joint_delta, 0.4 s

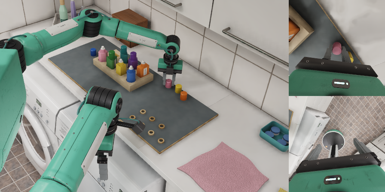R joints 112 45 -88 117 -68 98 -106, 471 -172 306, 0 0 -100, 0 -100 0, 110. L joints 88 55 -103 60 -84 76 -90, 681 556 37, 0 0 -100, 100 -9 0, 30. Torso joints 686. Base. Camera 572 -866 1101, 0 78 -63, 100 3 3

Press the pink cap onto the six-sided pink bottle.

R500500500501500500501500 L512515502519497511505471 B500500500
